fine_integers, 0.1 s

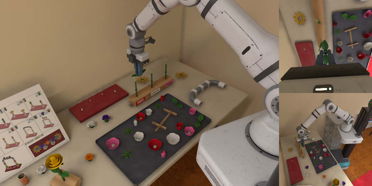R 671 207 931, 1 0 -100, -94 -34 -1, 14. Base. Camera -202 500 1553, 73 -24 -63, -36 -93 -6
67052,20666,93052,-25641,17976,-137,1366,0,0,0

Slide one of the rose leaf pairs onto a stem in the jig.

68307,21352,92823,-25641,17972,-147,1187,-13,0,4
